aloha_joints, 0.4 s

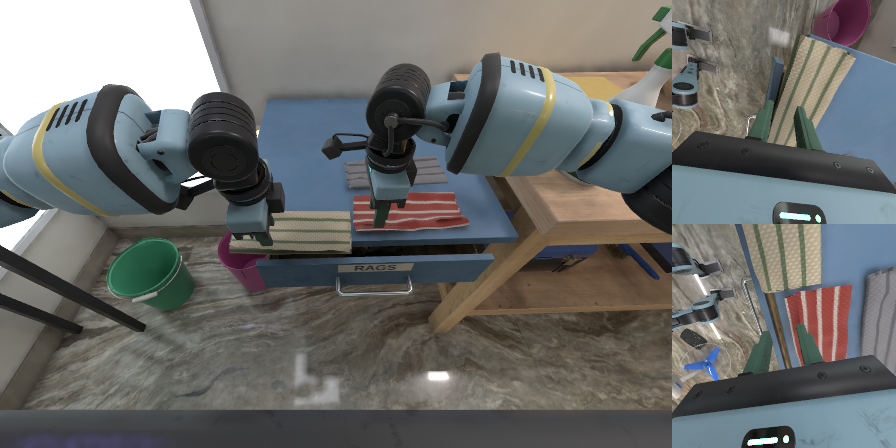R joints 120 23 -89 94 -91 90 -23, 523 -77 201, 1 0 -100, 100 6 1, 35. L joints 115 34 -84 113 79 -93 -9, 484 123 198, 13 1 -99, 99 6 13, 30. Torso joints 357. Base. Head 0 52. Camera 207 0 571, 62 0 -79, 0 -100 0
[2.008, 0.600, -1.468, 1.967, 1.384, -1.623, -0.158, 0.27, 2.098, 0.408, -1.558, 1.635, -1.581, 1.575, -0.402, 0.32, 0.357, 0.000, 0.000, 0.000, 0.000, 0.906]

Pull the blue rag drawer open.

[2.006, 0.601, -1.469, 1.959, 1.383, -1.620, -0.167, 0.27, 2.097, 0.402, -1.559, 1.622, -1.582, 1.575, -0.408, 0.32, 0.357, -0.057, -0.041, 0.034, 0.000, 0.906]
